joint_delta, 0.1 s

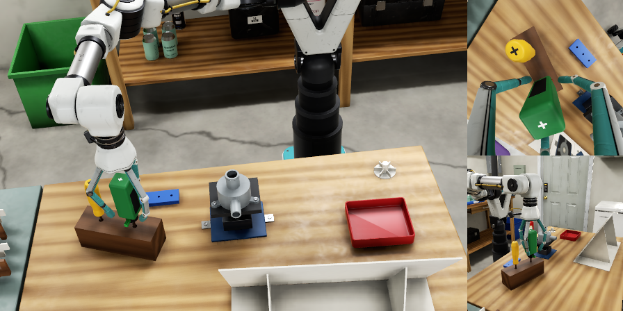R joints 121 53 -123 51 -72 90 69, 645 -502 134, 0 -1 -100, -26 97 -1, 67, tips 0 -40 200, 34 19 199, -35 20 200. Torso joints 285. Camera 1637 -219 1198, -73 -3 -68, 4 100 -8

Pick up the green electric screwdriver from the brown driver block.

R495505520503487508243501t500500500i501501500m500500500
